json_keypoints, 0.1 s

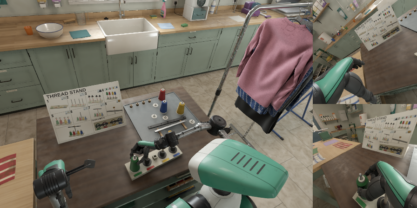R 452 193 106, -19 70 -69, 96 26 0, 22, tips 16 20 124, 15 69 125, 7 45 63, -10 43 56, -22 42 50. L 416 503 295, 0 0 -100, -100 0 0, 96, tips 15 12 123, 21 -106 124, 4 -106 125, -13 -107 122, -28 -104 102. Base. Camera 16 449 975, 57 -46 -68, -57 -82 8
{"right": {"points": [475.2, 108.8, 188.6, 432.1, 187.2, 105.8, 472.7, 198.3, 105.9], "thumb": [16.3, 19.8, 124.2], "index": [15.1, 68.7, 125.4], "middle": [6.7, 45.0, 62.5], "ring": [-10.4, 43.0, 56.1], "little": [-22.1, 41.8, 50.4]}, "left": {"points": [415.4, 502.1, 414.5, 357.5, 502.6, 294.5, 473.5, 502.5, 294.6], "thumb": [15.0, 12.0, 123.1], "index": [21.1, -105.7, 124.2], "middle": [4.0, -106.2, 125.3], "ring": [-12.5, -106.9, 121.5], "little": [-28.1, -104.4, 102.2]}, "base": [0.0, 0.0, 0.000]}

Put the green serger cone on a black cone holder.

{"right": {"points": [475.7, 108.9, 187.7, 439.6, 189.1, 104.9, 466.2, 196.4, 104.9], "thumb": [16.3, 32.8, 122.2], "index": [17.1, 55.7, 122.4], "middle": [6.7, 45.0, 62.4], "ring": [-10.7, 42.4, 56.0], "little": [-21.7, 41.8, 50.3]}, "left": {"points": [415.9, 502.1, 414.3, 357.9, 502.7, 294.3, 473.9, 502.6, 294.3]}}
